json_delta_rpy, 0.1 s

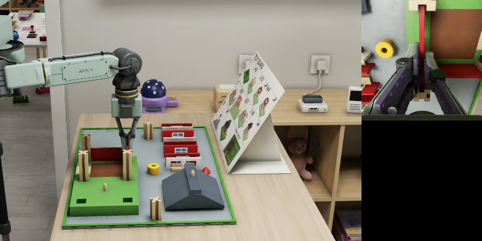R 633 -123 108, 0 0 -100, -98 -21 0, 5. Base. Camera 971 -1671 815, -11 92 -37, 99 13 2

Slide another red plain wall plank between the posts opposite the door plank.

{"arm": {"position": {"x": 0.1, "y": -0.1, "z": -9.9}, "grip": 0.00}}
